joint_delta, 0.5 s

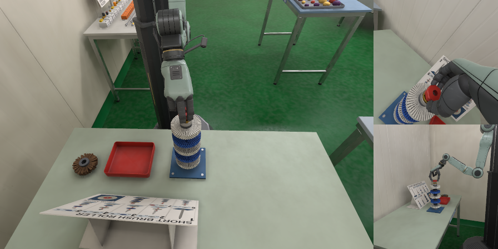R joints 36 3 120 4 -87 -5, 491 -261 340, 0 1 -100, 86 -50 0, 39, tips 18 26 149, 31 84 150, 8 84 150, -13 51 68. Torso joints 822. Base. Camera 867 -500 783, -55 36 -75, 58 81 -4

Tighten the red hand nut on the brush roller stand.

R366524467189411950485t503519496i499491498m499491497r500501500 B500500500
